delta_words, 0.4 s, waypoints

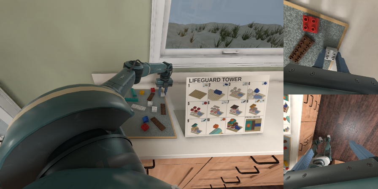R 445 32 -124, 0 100 0, 54 0 -84, 110. L 157 471 636, 0 100 0, 100 0 9, 31. Base. Head 57 37. Camera 498, 0 60 80, 100 0 0

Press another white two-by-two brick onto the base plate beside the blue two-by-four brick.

L left 49 up 30 away 1 cw 1 close 31 B500500500
